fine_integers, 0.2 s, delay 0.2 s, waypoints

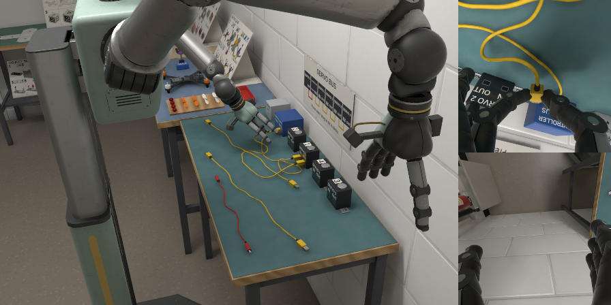R 457 -613 433, 0 0 -100, 0 100 0, 126, tips 0 -75 145, 23 74 147, 0 74 147, -23 74 147. L 507 358 65, 56 3 -83, -27 95 -15, 10, tips 0 17 145, 23 -78 145, 0 -11 146, -23 -78 145. Base. Camera 72 -1166 888, 17 85 -50, 97 -23 -6
45718,-61297,43332,3,-31395,-20,12610,0,-7530,14509,2303,7362,14674,0,7362,14674,-2303,7362,14674,50675,35800,6478,-4069,25203,-893,975,0,1668,14478,2303,-7753,14498,0,-1076,14633,-2303,-7776,14544,0,0,0

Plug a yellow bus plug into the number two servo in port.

45733,-61284,43328,4,-31401,-14,12610,0,-7529,14510,2303,7361,14675,0,7361,14675,-2303,7360,14675,51627,33339,6308,-1972,25512,-1528,0,0,77,13823,2303,-7811,14512,0,1423,13314,-2303,-7669,14483,-15,1,3
